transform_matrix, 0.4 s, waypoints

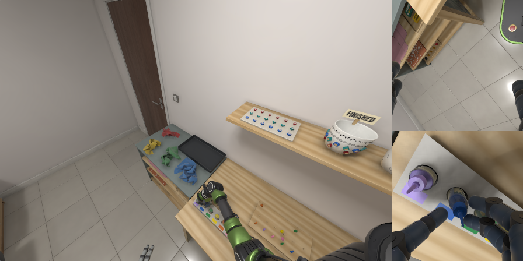R 479 -76 859, -1 -8 -100, -5 -100 8, 21, tips 0 -20 145, 12 21 147, -12 14 145. L 166 212 1011, 48 -5 -88, -87 8 -48, 126, tips 0 75 145, 12 -74 147, -12 -74 147. Base. Camera 115 -3 1845, 76 -3 -65, -4 -100 0
right matrix: 0.999 -0.047 -0.006 0.479 -0.047 -0.995 -0.084 -0.076 -0.002 0.084 -0.996 0.859; gripper: 0.021; thumb: 0.000 -0.020 0.145; index: 0.012 0.021 0.147; middle: -0.012 0.014 0.145
left matrix: -0.090 -0.873 0.479 0.166 -0.996 0.078 -0.046 0.212 0.003 -0.481 -0.877 1.011; gripper: 0.126; thumb: 0.000 0.075 0.145; index: 0.012 -0.074 0.147; middle: -0.012 -0.074 0.147
base: 0.000 0.000 0.000

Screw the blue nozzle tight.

right matrix: 0.876 0.482 0.019 0.481 0.482 -0.875 -0.043 -0.076 -0.004 0.046 -0.999 0.843; gripper: 0.034; thumb: 0.000 -0.026 0.145; index: 0.012 0.026 0.146; middle: -0.012 0.025 0.146
left matrix: -0.090 -0.874 0.478 0.166 -0.996 0.078 -0.046 0.212 0.003 -0.480 -0.877 1.011
